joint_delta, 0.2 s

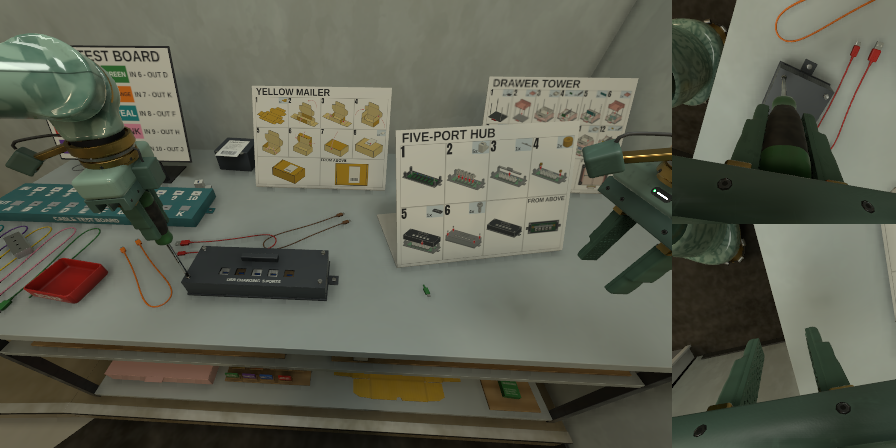R joints 125 71 -93 125 -118 129 -80, 377 -314 230, 0 -1 -100, 100 -1 0, 39. L joints 148 53 -137 108 142 -93 170, 464 317 191, 0 1 -100, 98 20 0, 29. Torso joints 284. Base. Camera 171 4 476, 74 3 -68, 5 -100 0

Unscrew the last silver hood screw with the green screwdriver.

R499500500500500499501500 L542474445498519535521490 B500500500
